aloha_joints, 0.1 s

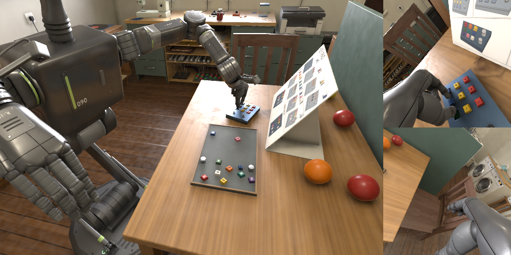R joints 103 73 -56 127 -96 98 -128, 410 -293 289, 0 0 -100, 100 0 0, 96, tips 15 -12 123, 21 106 124, 4 106 125, -13 107 122, -28 104 102. L joints 112 70 -122 109 58 -93 128, 442 465 37, 0 -1 -100, -9 -100 1, 7, tips 15 -30 125, 15 -62 125, 6 -44 72, -9 -40 64, -22 -39 57. Torso joints 190. Camera 704 -387 560, -42 68 -60, 87 50 -4
[1.963, 1.220, -2.122, 1.906, 1.018, -1.618, 2.227, 0.08, 0.015, -0.030, 0.125, 0.015, -0.062, 0.125, 0.006, -0.044, 0.072, -0.009, -0.040, 0.064, -0.022, -0.039, 0.057, 1.805, 1.268, -0.982, 2.222, -1.671, 1.704, -2.242, 1.00, 0.015, -0.012, 0.123, 0.021, 0.106, 0.124, 0.004, 0.106, 0.125, -0.013, 0.107, 0.122, -0.028, 0.104, 0.102, 0.190]

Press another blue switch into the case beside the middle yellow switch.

[1.980, 1.229, -2.110, 1.913, 1.026, -1.638, 2.211, 0.09, 0.015, -0.033, 0.125, 0.015, -0.063, 0.125, 0.006, -0.043, 0.073, -0.010, -0.040, 0.064, -0.021, -0.039, 0.058, 1.805, 1.268, -0.982, 2.222, -1.671, 1.704, -2.242, 1.00, 0.015, -0.012, 0.123, 0.021, 0.106, 0.124, 0.004, 0.106, 0.125, -0.013, 0.107, 0.122, -0.028, 0.104, 0.102, 0.190]
